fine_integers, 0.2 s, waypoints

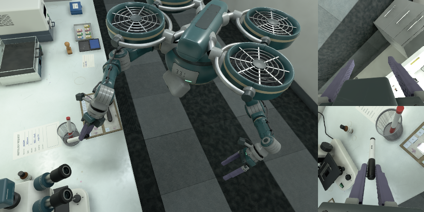R 560 -239 179, 44 -26 -86, -88 5 -47, 19. L 339 348 36, 47 -43 -77, 88 21 43, 80. Camera 774 151 918, -55 -22 -81, -46 88 8
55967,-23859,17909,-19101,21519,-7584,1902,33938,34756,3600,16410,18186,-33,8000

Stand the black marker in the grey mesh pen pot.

56035,-26096,19835,-16218,22604,-5528,49,33938,34761,3583,16417,18189,-21,8000
